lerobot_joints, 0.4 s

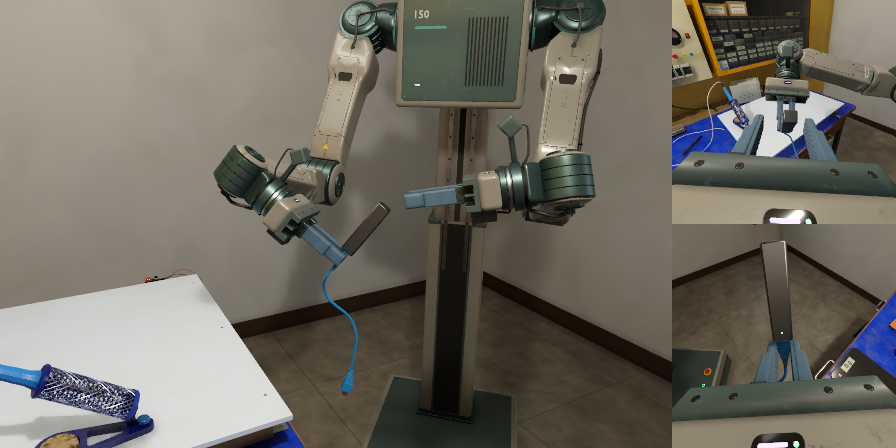R joints 32 5 76 59 -100 -86, 666 -122 227, 3 80 -59, 99 7 15, 15. L joints 30 -5 81 74 -89 -77, 656 -4 325, 7 -98 -18, -99 -5 -14, 50. Torso joints 929. Camera 1426 122 524, -91 -30 -29, -31 95 -1
{"right_j1.pos": 32.4, "right_j2.pos": 5.4, "right_j3.pos": 75.5, "right_j4.pos": 59.4, "right_j5.pos": -99.6, "right_j6.pos": -85.6, "right_grip.pos": 13, "left_j1.pos": 30.3, "left_j2.pos": -4.7, "left_j3.pos": 81.1, "left_j4.pos": 74.2, "left_j5.pos": -89.2, "left_j6.pos": -76.7, "left_grip.pos": 46, "t1.pos": 928.6}

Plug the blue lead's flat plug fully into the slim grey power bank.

{"right_j1.pos": 30.6, "right_j2.pos": 16.3, "right_j3.pos": 87.1, "right_j4.pos": 61.2, "right_j5.pos": -108.5, "right_j6.pos": -81.7, "right_grip.pos": 0, "left_j1.pos": 30.3, "left_j2.pos": -4.8, "left_j3.pos": 81.0, "left_j4.pos": 74.1, "left_j5.pos": -89.2, "left_j6.pos": -76.7, "left_grip.pos": 46, "t1.pos": 928.6}
